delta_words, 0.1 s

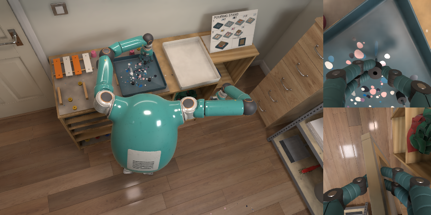R 598 1490 824, 0 100 1, -25 -1 97, 9, tips 0 -13 144, 12 13 145, -12 12 146. L 56 1391 1098, 0 100 0, 96 0 -29, 11, tips 0 14 145, 12 -11 146, -12 -17 147. Base. Camera 1476, 11 88 46, 99 -13 0

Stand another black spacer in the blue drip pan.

R right 0 tipaway 0 close 8t500519491i500480490m500486494 L down 15 close 11t500485493i500506498m500517494 B500500500
